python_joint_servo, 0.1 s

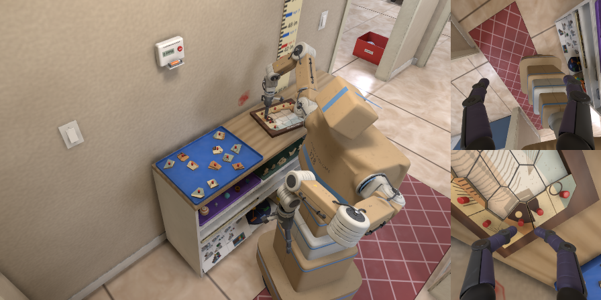R joints 35 130 -86 108 -36 18 20, 56 -662 59, 0 0 -100, 50 87 0, 29, tips 0 -23 146, 0 22 147. L joints 119 25 -98 112 -83 22 -93, 368 163 182, 1 0 -100, 0 -100 0, 126, tips 0 75 146, 0 -74 147. Torso joints 416. Base. Camera 787 724 1286, -23 -67 -70, -95 31 1
right.servo_j([0.605, 2.268, -1.503, 1.893, -0.635, 0.310, 0.341])
right.gripper.move(0.029)
right.move_thumb(0.000, -0.023, 0.146)
right.move_index(0.000, 0.022, 0.147)
left.servo_j([2.070, 0.438, -1.703, 1.951, -1.454, 0.385, -1.629])
left.gripper.move(0.126)
left.move_thumb(0.000, 0.075, 0.146)
left.move_index(0.000, -0.074, 0.147)
torso.move(0.416)
base.move(0.000, 0.000, 0.000)

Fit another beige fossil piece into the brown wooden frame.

right.servo_j([0.583, 2.248, -1.366, 1.990, -0.709, 0.254, 0.476])
right.gripper.move(0.031)
right.move_thumb(0.000, -0.025, 0.146)
right.move_index(0.000, 0.023, 0.147)
left.servo_j([2.070, 0.437, -1.703, 1.950, -1.454, 0.386, -1.630])
